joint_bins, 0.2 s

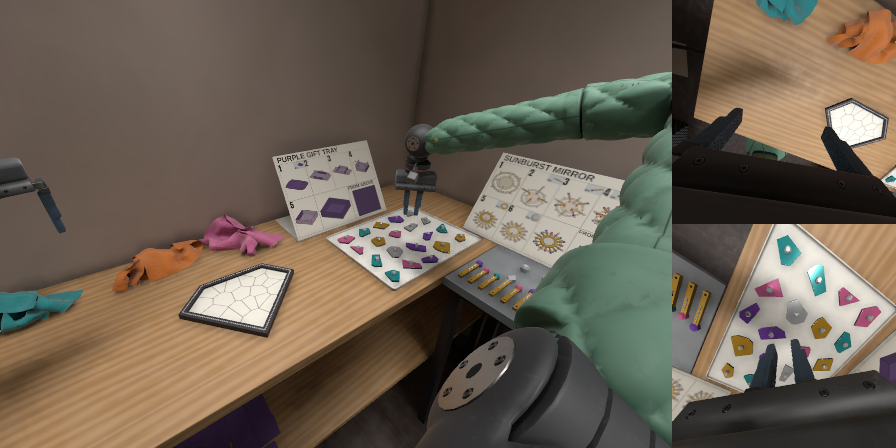R joints 27 115 -43 105 -71 72 -127, 484 -808 154, 0 1 -100, 83 55 0, 20. L joints 105 25 -89 92 -77 96 -112, 788 -10 294, 0 0 -100, 0 -100 0, 110. Torso joints 546. Base. Camera 121 -72 551, 59 -64 -49, -74 -68 0

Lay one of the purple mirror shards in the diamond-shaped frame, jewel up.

123 127 117 121 129 117 160 47 128 128 128 128 128 128 128 255 128 128 128 128
